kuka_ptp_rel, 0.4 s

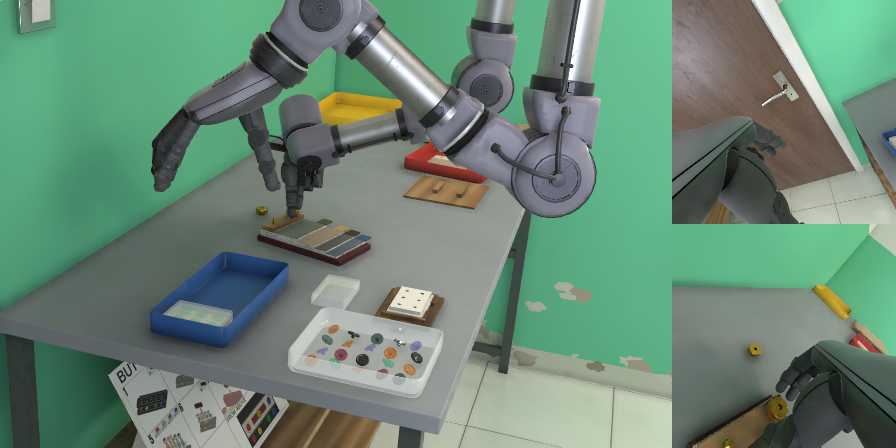R joints -4 0 76 -38 -77 103, 349 -374 53, -1 0 -100, -3 -100 0, 35, tips 15 22 124, 23 73 126, 5 72 126, -12 41 61, -27 39 55. L joints -4 7 133 5 -91 5, 415 290 318, 0 0 -100, -100 0 0, 96, tips 15 12 123, 26 -105 124, 5 -106 125, -16 -106 122, -40 -102 103. Torso joints 742. Base. Camera 308 1234 626, -3 -94 -35, -100 0 6

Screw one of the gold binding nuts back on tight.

R: PTP_REL {A1 -10.86, A2 6.09, A3 9.72, A4 11.31, A5 27.72, A6 -39.66}
R: GRIP(35.7)
R: SET_ring({ring_x 0.1, ring_y -0.4, ring_z 2.0})
R: SET_little({little_x 0.4, little_y -1.3, little_z 2.6})
L: PTP_REL {A1 0.03, A2 0.07, A3 -0.01, A4 0.05, A5 0.00, A6 0.04}
